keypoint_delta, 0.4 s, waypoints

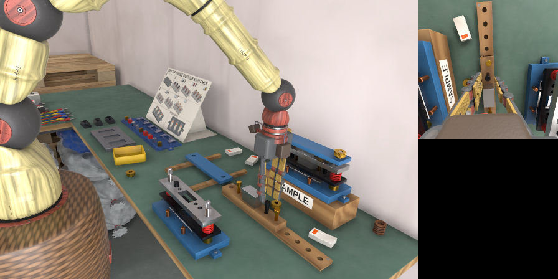R 173 472 758, 0 100 0, -84 0 -55, 33. Base. Camera 570, 1 38 92, 100 -2 0

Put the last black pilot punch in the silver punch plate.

R501518500501501501501501501 B500500500
